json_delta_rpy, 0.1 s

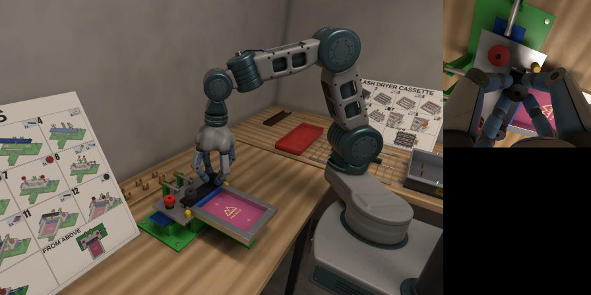R 473 124 124, 0 0 -100, -91 41 0, 27, tips 0 -22 158, 22 0 158, 0 24 158, -25 0 158. Base. Camera 78 683 551, 50 -75 -44, -82 -57 5

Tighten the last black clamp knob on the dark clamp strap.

{"arm": {"grip": 0.06, "thumb": {"thumb_x": 0.0, "thumb_y": 2.3, "thumb_z": -1.2}, "index": {"index_x": -4.3, "index_y": 0.0, "index_z": -2.1}, "middle": {"middle_x": 0.0, "middle_y": -3.8, "middle_z": -2.2}, "ring": {"ring_x": 4.7, "ring_y": 0.0, "ring_z": -2.4}}}
